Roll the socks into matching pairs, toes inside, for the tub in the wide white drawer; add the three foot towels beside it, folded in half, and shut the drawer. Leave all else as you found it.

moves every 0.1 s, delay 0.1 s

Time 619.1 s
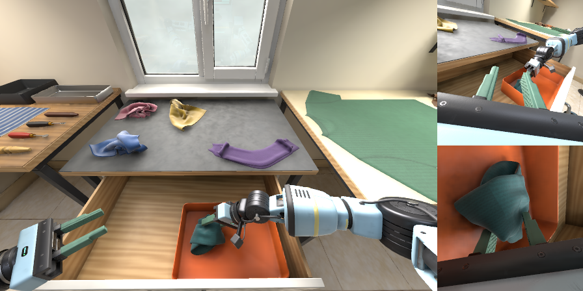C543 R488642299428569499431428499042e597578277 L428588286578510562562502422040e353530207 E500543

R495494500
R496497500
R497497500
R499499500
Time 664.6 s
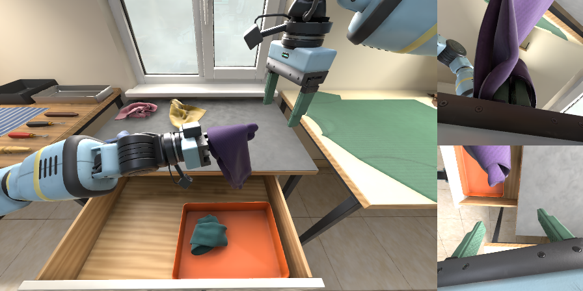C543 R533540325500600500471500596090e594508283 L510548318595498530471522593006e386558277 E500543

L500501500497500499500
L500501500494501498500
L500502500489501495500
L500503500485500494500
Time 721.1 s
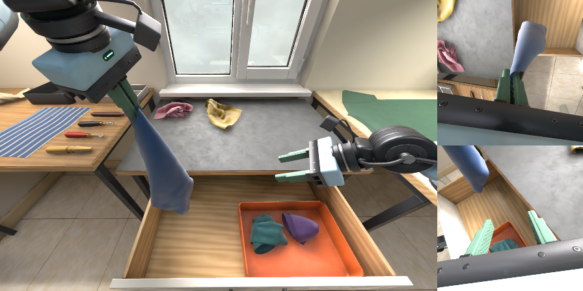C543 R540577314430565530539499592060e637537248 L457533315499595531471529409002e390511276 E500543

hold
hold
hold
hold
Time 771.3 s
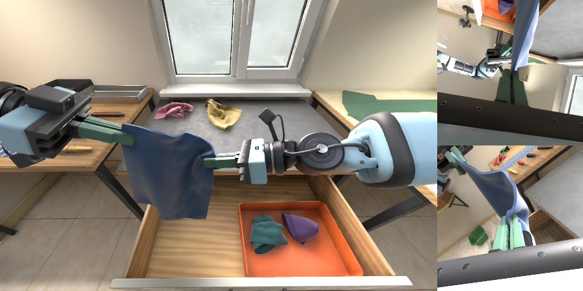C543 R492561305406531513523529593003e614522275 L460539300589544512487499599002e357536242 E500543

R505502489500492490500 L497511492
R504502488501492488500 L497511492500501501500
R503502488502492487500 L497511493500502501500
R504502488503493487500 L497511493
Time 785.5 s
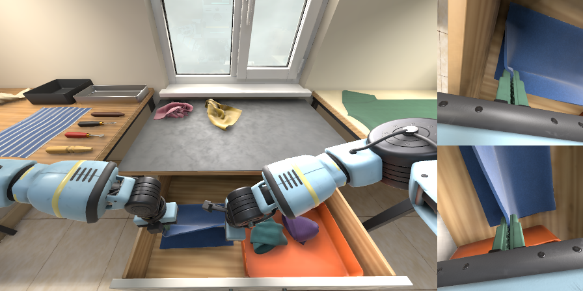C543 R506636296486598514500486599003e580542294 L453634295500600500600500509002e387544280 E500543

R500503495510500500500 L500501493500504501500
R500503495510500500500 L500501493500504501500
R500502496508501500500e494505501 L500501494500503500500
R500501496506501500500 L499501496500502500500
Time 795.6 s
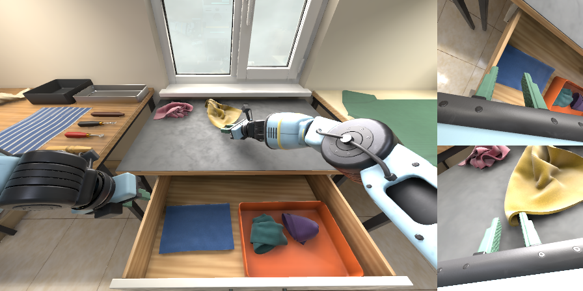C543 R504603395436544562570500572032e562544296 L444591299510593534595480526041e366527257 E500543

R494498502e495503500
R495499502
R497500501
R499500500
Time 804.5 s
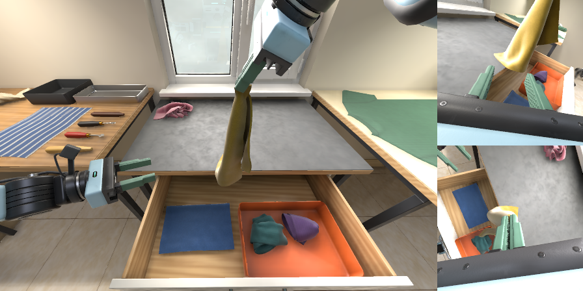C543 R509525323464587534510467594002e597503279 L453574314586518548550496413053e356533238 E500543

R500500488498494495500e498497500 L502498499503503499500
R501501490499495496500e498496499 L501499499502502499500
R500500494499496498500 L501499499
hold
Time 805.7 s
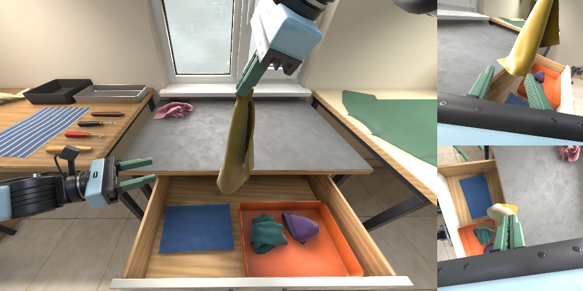C543 R509525318467590529499469595002e596502279 L454573313588515545546500411053e356534238 E500543

hold
hold
hold
hold
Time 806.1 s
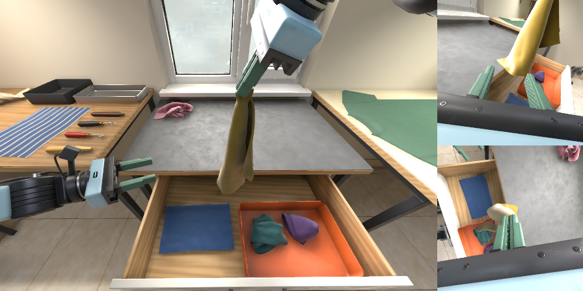C543 R509525318467590529500469595002e596502279 L454573313588515545546500411053e356534238 E500543

hold
hold
hold
hold
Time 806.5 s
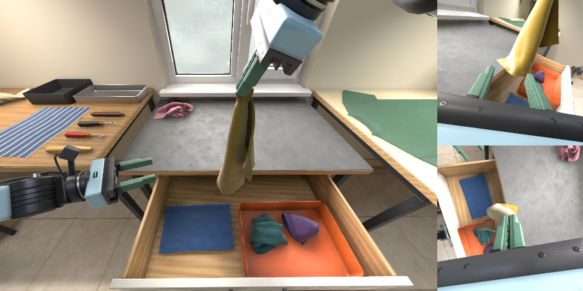C543 R509525318467590529500469595002e596502279 L454573313588515545546500411053e356534238 E500543

hold
hold
hold
hold
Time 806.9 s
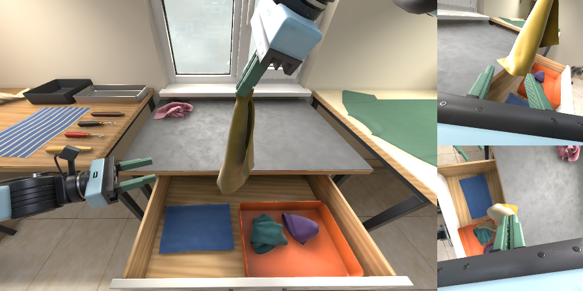C543 R509525318467590529500469595002e596502279 L454573313588515545546500411053e356534238 E500543

hold
hold
hold
hold
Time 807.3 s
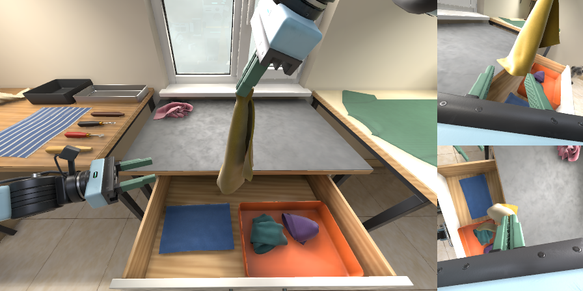C543 R509525318467590529500469595002e596502279 L454573313588515545546500411053e356534238 E500543

hold
hold
hold
hold
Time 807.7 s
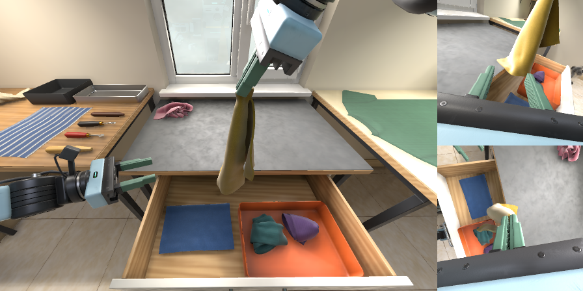C543 R509525318467590529500469595002e596502279 L454573313588515545546500411053e356534238 E500543

hold
hold
hold
hold
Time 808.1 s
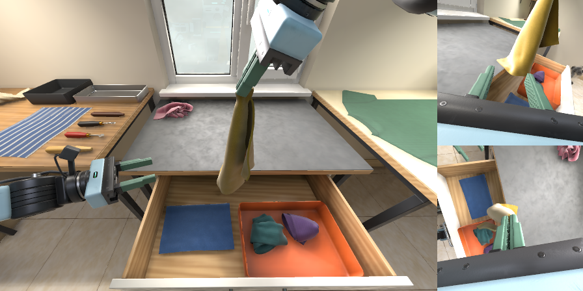C543 R509525318467590529500469595002e596502279 L454573313588515545546500411053e356534238 E500543

hold
hold
Re498507505
Re497512508
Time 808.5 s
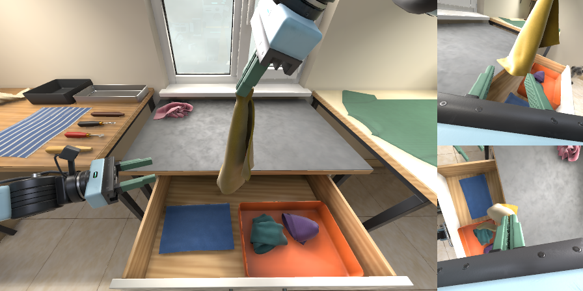C543 R509525318467590529500469595002e596502279 L454573313588515545546500411053e356534238 E500543

Re497513508
R500499500501499498500 L501499500
R500496500502498497500 L502498500e500502499
R501492501504496495500 L502497500e500504499
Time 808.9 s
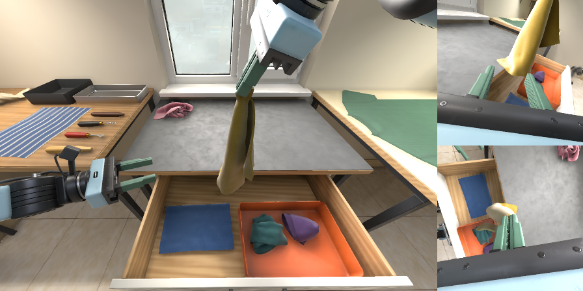C543 R509524318468590530498468595002e594505282 L454573313588515545546500411053e356535238 E500543

R502490502505495494500 L503497500e500505499
R502488502506494493500 L504496501
R503487502506494492500 L505496501500499500500
R502486502507493492500 L505495501
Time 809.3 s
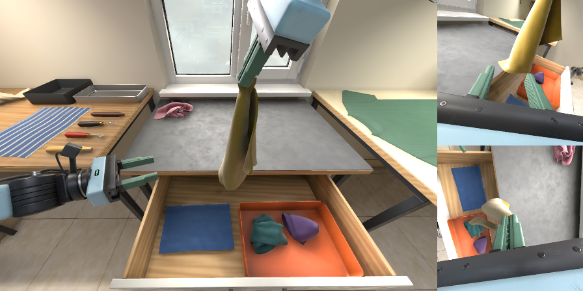C543 R510519319475590535486461591002e592501281 L456571313588515546546500411053e356536238 E500543

R502487503507493492500 L505495501
R503487503507493491500 L505494501501499500500
R502488503507493491500 L505495501
R502489503507493492500 L505495501500499499500
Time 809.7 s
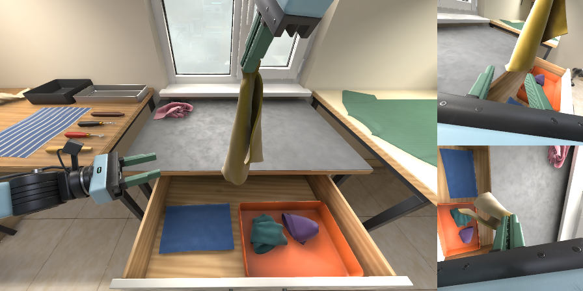C543 R511514320482589541473455585002e589498280 L458569314587515547547500412053e356536239 E500543

R502491504507493492500 L505494501
R502492504507494492500 L505495501
R501493504507494491500 L505495501
R501495503507493491500e495500502 L505495501501499500500
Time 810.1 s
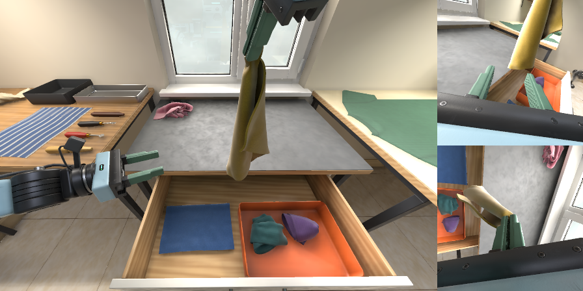C543 R512510322488586549459451577002e587495279 L460567314587514547548500412053e357537240 E500543

R502496504507493492500e497506505 L505495501
R502496504506493492500e495508507 L504495501
R501495504506493491500e494508507 L505494501500499499500
R501496504507493491500e494508507 L505495501
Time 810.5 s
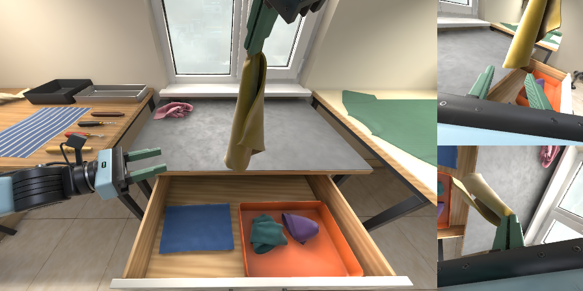C543 R512508324493583556445450567002e585496280 L462565315587513548549500413053e357538241 E500543

R501496505507493492500e496508506 L504496501
R501496505507493492500e496508506 L505494501
R501496504507493491500e497504503 L505495501500499500500
R501497504507494491500e498503502 L505495501
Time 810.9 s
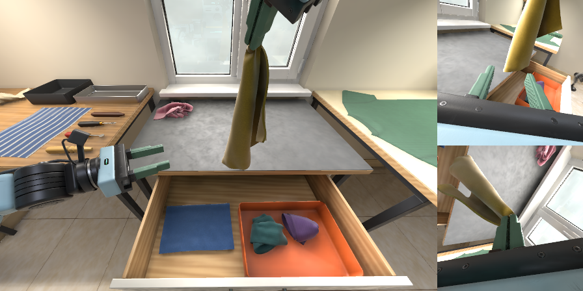C543 R513507326497577564432451555002e583500283 L465563315586513549549500413053e358539242 E500543

R501496505507494492500e499503502 L505495501501499499500
R501496505506493492500 L505494501
R501496505506493492500 L504495501
R501496505507493492500 L505494501
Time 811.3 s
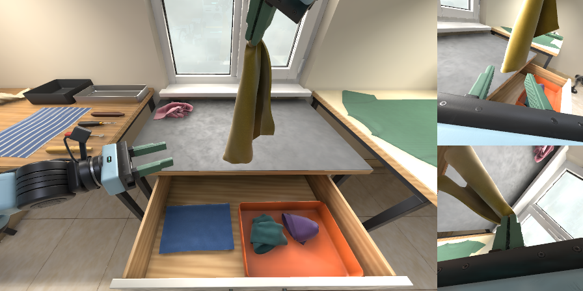C543 R513505328500570571422456544002e583501284 L467560315586512550550500414053e358543243 E500543

R501497505507493491500 L505495501500499500500
R501497506507493491500 L505495501
R501497506507493492500 L504495501500499499500
R501497505507493492500 L505495501
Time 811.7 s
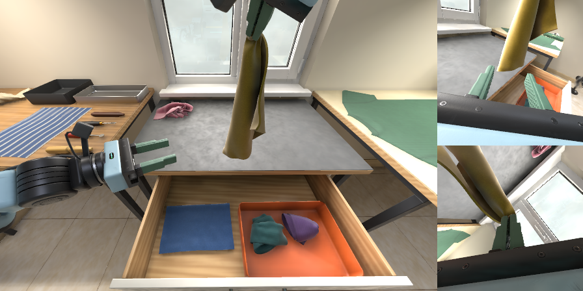C543 R514504331501561579411464529002e585500283 L469558316585512551552500414053e359547245 E500543

R501496505507493492500 L505495501
R500497506506493492500 L505495501501499500500
R500498506506493491500 L505494501e503503505
R501497506507493491500 L505495501
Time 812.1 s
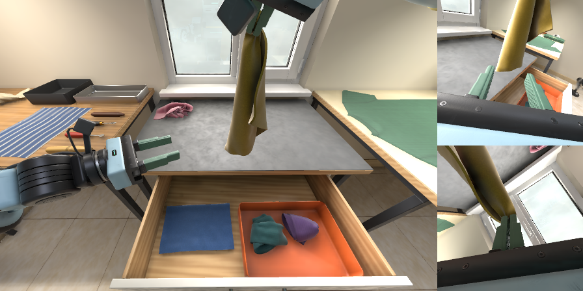C543 R514502333499553584405473516002e587500282 L471556316585511552552500415053e360549247 E500543

R501497505507493492500 L505494501
R501497505507493492500 L505495501500499499500
R500497506507493492500 L505495501
R500498506507493492500 L505495501
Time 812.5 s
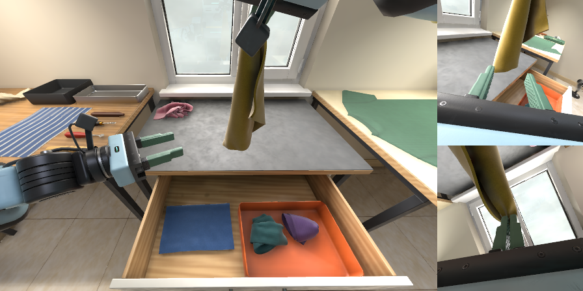C543 R514501335497546589402483505002e589500281 L473554317584510553553500415053e361550248 E500543

R500499506506493492500 L504495501
R500499506506493492500 L504495501500499500500
R500498505506494493500 L504496501
R500499504505496494500 L504497501
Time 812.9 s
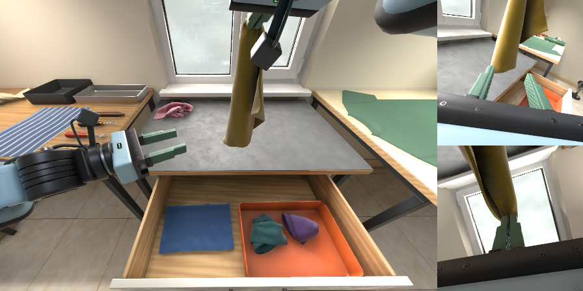C543 R514500338493537592400495494002e592501281 L475551317584510554554500416053e362551250 E500543

R500499503503497496500 L502497501
R500499502502498498500
R500499501501499499500
R500500500 L500500500
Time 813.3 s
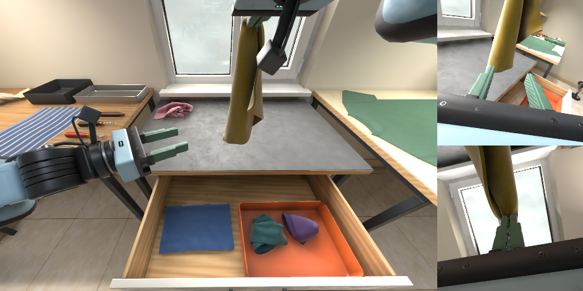C543 R514500339491534594400500490002e594502280 L476550317584510554554500416053e363551252 E500543

hold
hold
hold
hold
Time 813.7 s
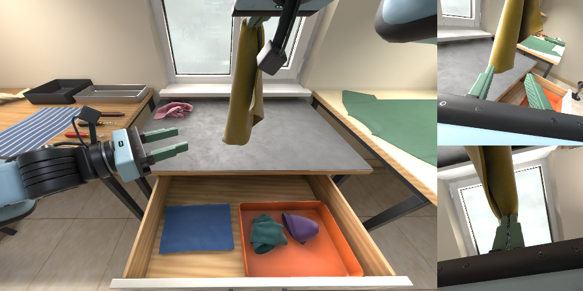C543 R514500339491534594400500490002e594502280 L476550317584510554554500416053e363551252 E500543

hold
hold
hold
hold
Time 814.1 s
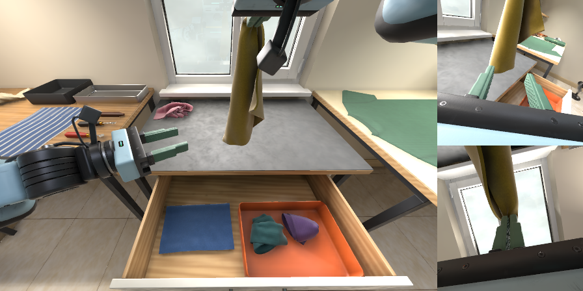C543 R514500339491534594400500490002e594502280 L476551317584510554554500416053e363551252 E500543

hold
hold
hold
hold
hold
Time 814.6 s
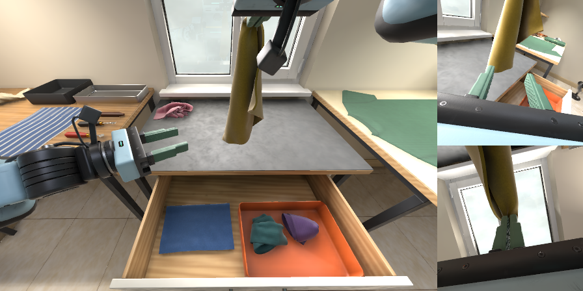C543 R514500339491534594400500490002e594502280 L476551317584510554554500416053e363551252 E500543

hold
hold
hold
hold
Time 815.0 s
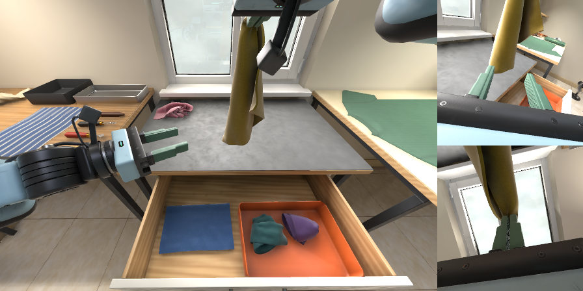C543 R514500339491534594400500490002e594502280 L476550317584510554554500416053e363551252 E500543

hold
hold
hold
hold
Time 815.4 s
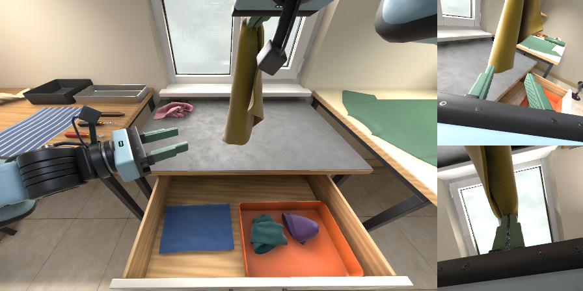C543 R514500339491534594400500490002e594502280 L476550317584510554554500416053e363551252 E500543

hold
R500500500499502506500
R500500500499505513500
R500500500498506518500
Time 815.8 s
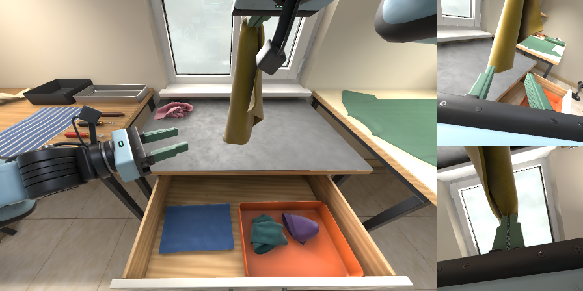C543 R514500339491534594400493493002e593503281 L476550317584510554554500416053e363551252 E500543

R499500500498507521500
R500500500498509524500
R500501500498510527500
R500500500497511530500
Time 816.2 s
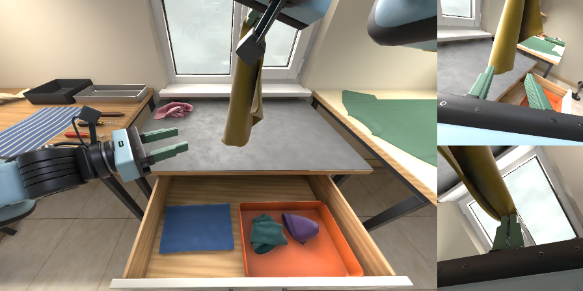C543 R514500339491534594406466503002e593505283 L476550317584510554554500416053e363551252 E500543

R500500500497512532500
R500500500497513535500
R500500500497513537500
R500500500496514539500
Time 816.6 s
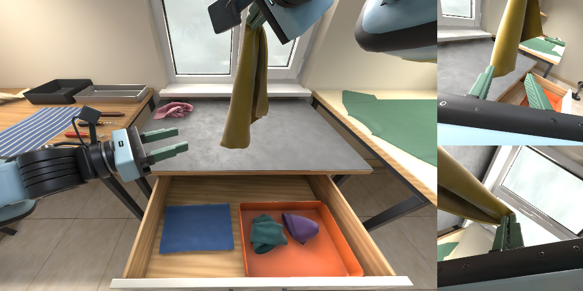C543 R514500339491534594435426520002e591511286 L476550317584510554554500416053e363551252 E500543

R499500500496515540500
R500500501496516541500e496505503
R500500500496516543500e499502501
R501499499496516544500e500503501
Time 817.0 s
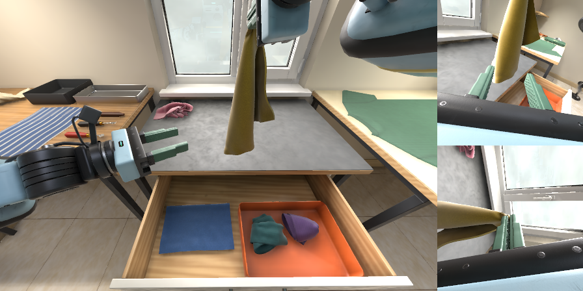C543 R514500339491534593494406534002e588516288 L476551317584510554554500416053e363551251 E500543

R500500500496516544500e501498499
R500499500496516544500e500500500
R500500500496516545500e498502501
R500501500496516544500e500500500
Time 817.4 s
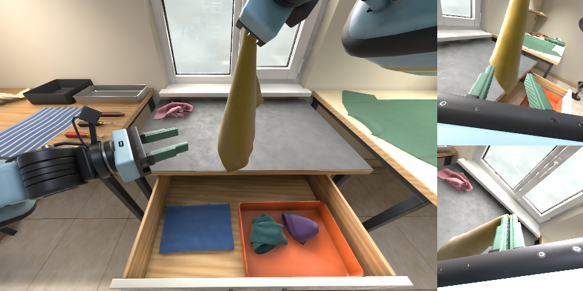C543 R514500339491534594561427532002e588516289 L476550317584510554554500416053e363551252 E500543

R500500500496516543500e499499500
R500500500496516543500e499502501
R500500500496515542500e498499500
R500500500496514540500e501501500
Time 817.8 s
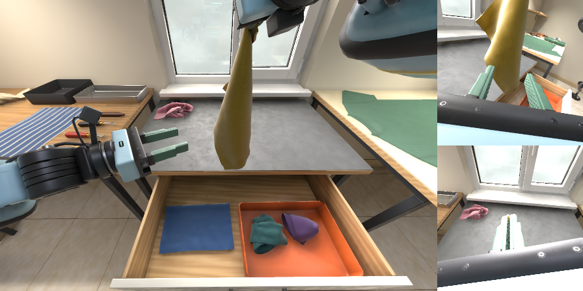C543 R514500339491534594597484515002e588517289 L476551317584510554554500416053e363551252 E500543

R500500500496514538500e500497499
R500500500496513536500e500500500
R500499500497512534500e500500500 L500500500
R500500500497511531500e498502501
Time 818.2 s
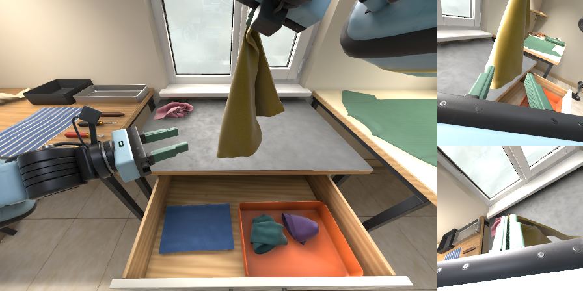C543 R514500339491534594591540494002e588517289 L476551317584510554554500416053e363551252 E500543

R500500500497511528500e498501501
R500501500497510525500e499499500
R500500500498508523500
R500500500498507520500e501501500
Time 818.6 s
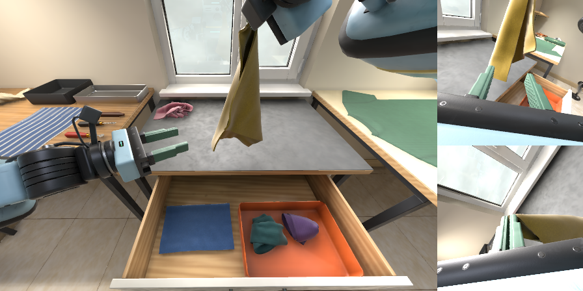C543 R514500339491534594560577478002e588518289 L476551317584510554554500416053e363551252 E500543

R500500500499506516500e504494497
R500499500499503509500
hold
R500500500500500500500
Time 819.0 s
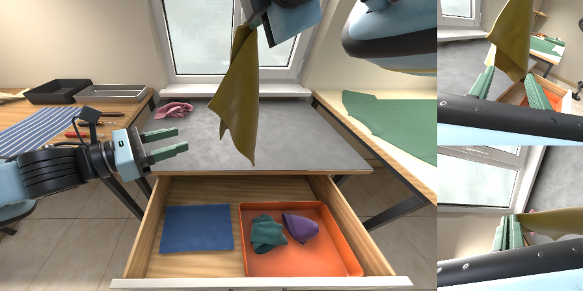C543 R514500339490534593543586473002e588516288 L476550317584510554554500416053e363551252 E500543

R500500500
hold
hold
hold
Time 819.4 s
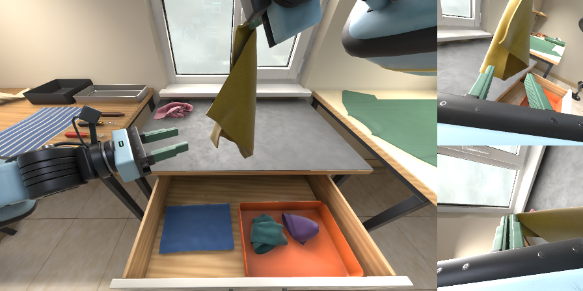C543 R514500339491534594543586473002e588516288 L476551317584510554554500416053e363551252 E500543

hold
hold
hold
hold
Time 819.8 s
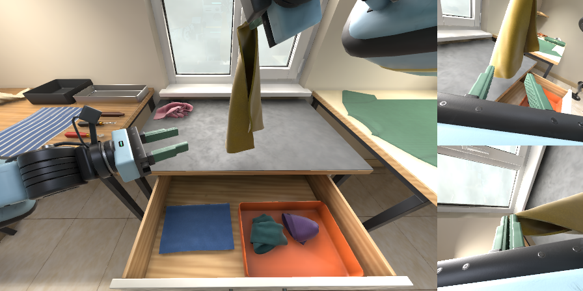C543 R514500339491534594543586473002e588516288 L476551317584510554554500416053e363551252 E500543

hold
hold
hold
hold
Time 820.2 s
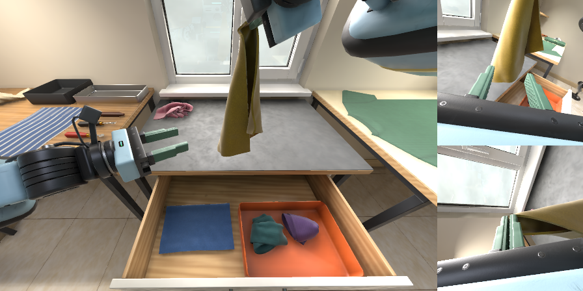C543 R514500339491534594543586473002e588516288 L476551317584510554554500416053e363551252 E500543

hold
hold
hold
hold
